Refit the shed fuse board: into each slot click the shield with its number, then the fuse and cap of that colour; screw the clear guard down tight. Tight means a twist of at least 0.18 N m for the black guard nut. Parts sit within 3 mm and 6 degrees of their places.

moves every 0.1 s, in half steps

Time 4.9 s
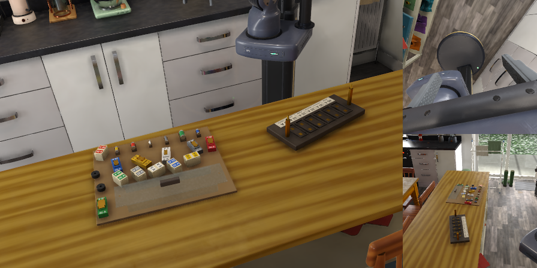C536 R488640670500600500410501544110e561553700

hold
B502498502
B506494508
B511488515
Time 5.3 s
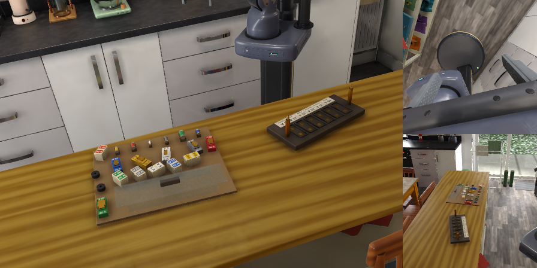C536 R486639668500600500410500543110e560553699

B517481522
B523475530
B528470536
B533466542
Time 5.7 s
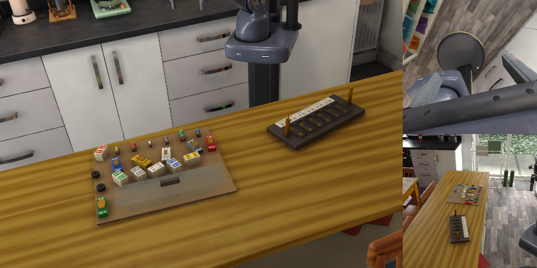C536 R476639656500600500406500534110e547553695

B537462547
B540459552
B544455556
B547453559
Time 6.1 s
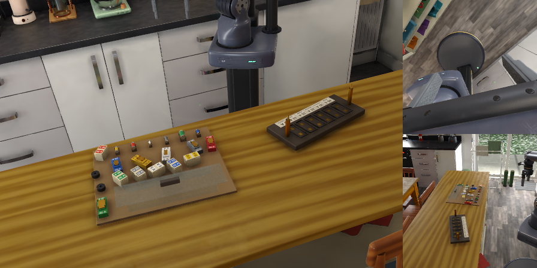C536 R461639633500600500402500518110e526553684

B548452560
B548452561
B548451561
B548451561
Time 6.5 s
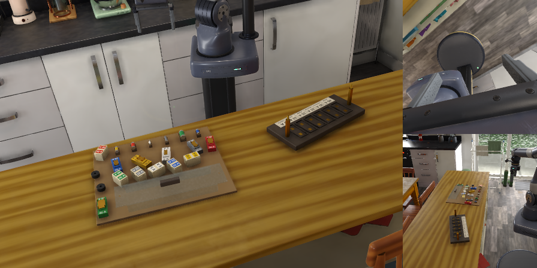C536 R449639605500600500400500499110e504553667

B547453560
B544456556
B541459552
B538462548
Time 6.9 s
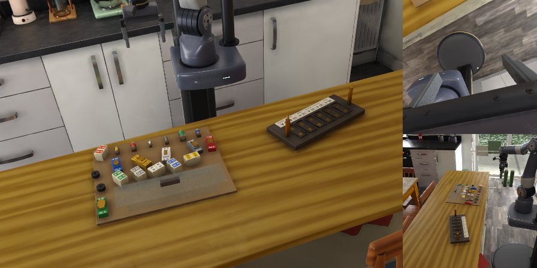C536 R443640578501600500402501482110e486553647

B533466542
B528470536
B523475530
B517481523
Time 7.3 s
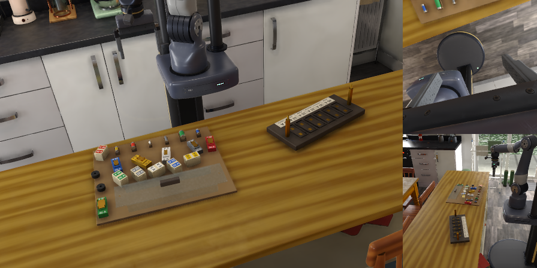C536 R441640560501600500404501472110e476553633

B512487516
B506493509
hold
hold
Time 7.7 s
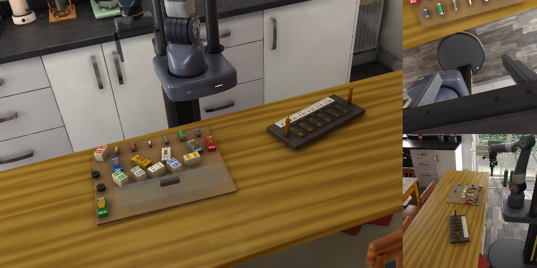C536 R442640557501600500405501470110e474553629

hold
hold
hold
R500496481
R502490461500502500500
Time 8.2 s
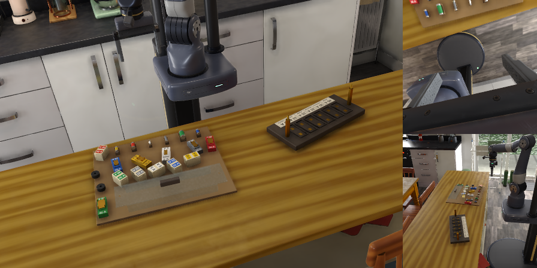C536 R442639555500600500405500470110e473553628

R503486433500504500500
R505482412500508500500
R505480401500510500500
R505482398500510500500
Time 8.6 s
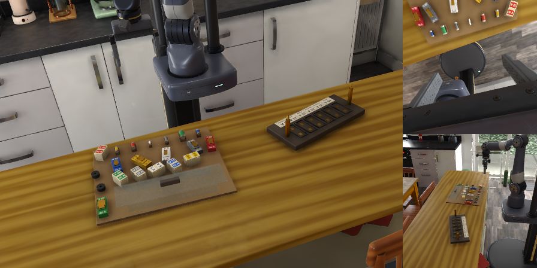C536 R443635537500600501403500475110e468554614

R503488411499508502500
R503496426
R503506452498502499500
R500514474
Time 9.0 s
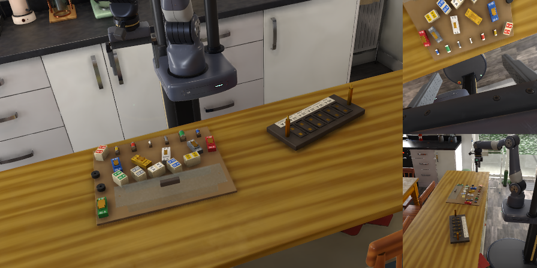C536 R444634521500600501402500479110e465557600

R501510491
R500504500
hold
hold
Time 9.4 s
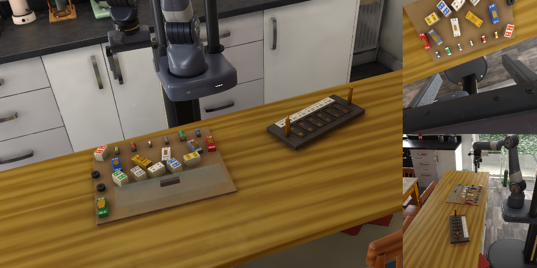C536 R444636520500600500402500479110e465557598

hold
hold
hold
R499498502
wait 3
R505514496
R510534492500502500460
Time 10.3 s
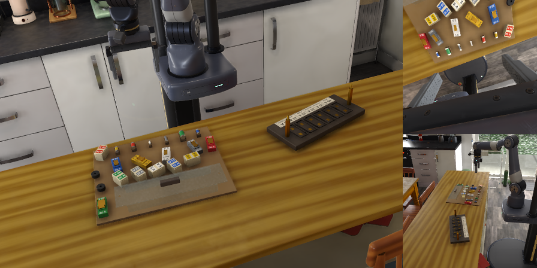C536 R444637520500600500402500479110e465557598

R515558484500504500460
R520578480500504500460
R523588477500508500460
R525594476500512500460
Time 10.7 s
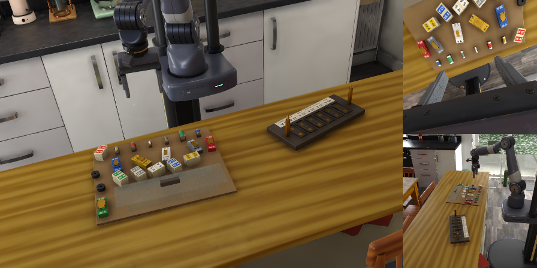C536 R448653515500600501401500483081e464560590

R525596476499512502460
R524596475497512501465
R523594477498510499500
R521590478500508500500
